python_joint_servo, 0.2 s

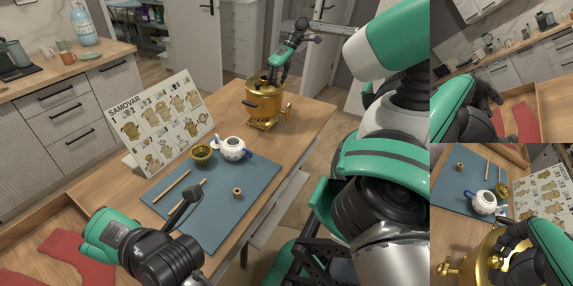R joints 122 83 -110 99 124 -75 -54, 444 -349 233, -2 0 -100, 39 92 -1, 23, tips 14 27 124, 24 66 126, 6 65 125, -10 42 58, -22 41 53. L joints 107 125 -93 132 71 -36 34, 413 455 280, 49 -10 -86, -85 -25 -46, 32, tips 16 -14 124, 15 -79 126, 6 -44 74, -10 -40 66, -21 -39 60. Torso joints 267. Base. Camera 95 520 699, 48 -59 -65, -80 -59 -6
right.servo_j([2.135, 1.453, -1.914, 1.721, 2.161, -1.303, -0.943])
right.gripper.move(0.023)
right.move_thumb(0.014, 0.027, 0.124)
right.move_index(0.024, 0.066, 0.126)
right.move_middle(0.006, 0.065, 0.125)
right.move_ring(-0.010, 0.042, 0.058)
right.move_little(-0.022, 0.041, 0.053)
left.servo_j([1.873, 2.175, -1.615, 2.311, 1.234, -0.629, 0.592])
left.gripper.move(0.032)
left.move_thumb(0.016, -0.014, 0.124)
left.move_index(0.015, -0.079, 0.126)
left.move_middle(0.006, -0.044, 0.074)
left.move_ring(-0.010, -0.040, 0.066)
left.move_little(-0.021, -0.039, 0.060)
torso.move(0.267)
base.move(0.000, 0.000, 0.000)

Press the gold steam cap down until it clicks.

right.servo_j([2.139, 1.451, -1.909, 1.719, 2.163, -1.309, -0.939])
right.gripper.move(0.024)
right.move_thumb(0.015, 0.027, 0.125)
right.move_middle(0.006, 0.066, 0.126)
right.move_ring(-0.010, 0.042, 0.062)
right.move_little(-0.021, 0.039, 0.058)
left.move_ring(-0.010, -0.040, 0.065)
left.move_little(-0.021, -0.039, 0.059)
